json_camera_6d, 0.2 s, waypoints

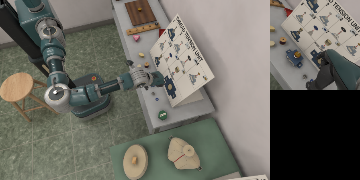R 103 -32 901, 5 44 90, 84 -51 20, 52, tips 15 2 124, 15 95 126, 7 44 74, -10 40 66, -21 39 60. Base. Camera 1690, -5 -45 -89
{"arm": {"position": [0.103, -0.032, 0.901], "rotation": [-0.545, -0.740, 0.395, 0.836, -0.511, 0.198], "gripper": 0.052, "thumb": [0.015, 0.002, 0.124], "index": [0.015, 0.095, 0.126], "middle": [0.007, 0.044, 0.074], "ring": [-0.010, 0.040, 0.066], "little": [-0.021, 0.039, 0.060]}, "base": [0.000, 0.000, 0.000]}

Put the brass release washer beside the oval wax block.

{"arm": {"position": [0.099, -0.066, 0.912], "rotation": [-0.545, -0.740, 0.393, 0.837, -0.506, 0.209], "gripper": 0.038, "thumb": [0.015, 0.013, 0.110], "index": [0.015, 0.084, 0.116], "middle": [0.007, 0.044, 0.074], "ring": [-0.010, 0.040, 0.065], "little": [-0.021, 0.039, 0.060]}, "base": [0.000, 0.000, 0.000]}
